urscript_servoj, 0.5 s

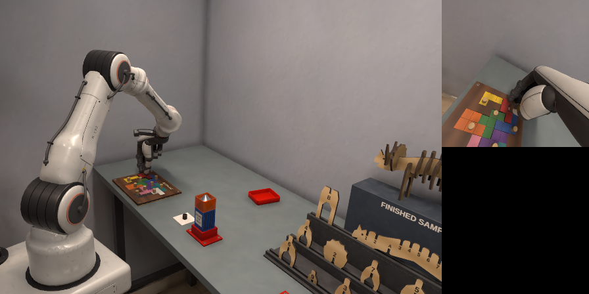R joints -23 32 95 41 48 -98, 587 378 38, -7 6 -100, 30 95 4, 0, tips 21 55 177, 34 76 178, 8 78 178, -14 58 88, -31 57 79. Torso joints 493. Base. Camera -255 -775 665, 70 62 -34, 67 -74 5
servoj([-0.4092, 0.5664, 1.6584, 0.7078, 0.8320, -1.7109])
rq_move(254)
set_thumb([0.021, 0.055, 0.177])
set_index([0.034, 0.076, 0.178])
set_middle([0.008, 0.078, 0.178])
set_ring([-0.014, 0.058, 0.088])
set_little([-0.031, 0.057, 0.079])
set_torso([0.493])
set_base([0.000, 0.000, 0.0000])

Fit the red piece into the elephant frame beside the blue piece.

servoj([-0.4217, 0.5331, 1.7018, 0.7499, 0.7634, -1.7301])
rq_move(255)
set_thumb([0.022, 0.058, 0.176])
set_index([0.034, 0.074, 0.177])
set_middle([0.009, 0.076, 0.177])
set_little([-0.030, 0.057, 0.079])
